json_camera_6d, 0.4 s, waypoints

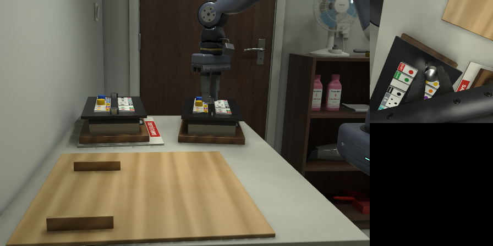R 70 -72 1070, -2 97 22, -72 14 -68, 25. Base. Camera 308, 2 -97 -23
{"arm": {"position": [0.070, -0.072, 1.070], "rotation": [0.693, 0.177, -0.699, -0.720, 0.140, -0.679], "gripper": 0.025}, "base": [0.000, 0.000, 0.000]}

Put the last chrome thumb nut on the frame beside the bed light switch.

{"arm": {"position": [0.078, -0.053, 1.083], "rotation": [0.808, 0.156, -0.569, -0.589, 0.171, -0.790], "gripper": 0.014}, "base": [0.000, 0.000, 0.000]}
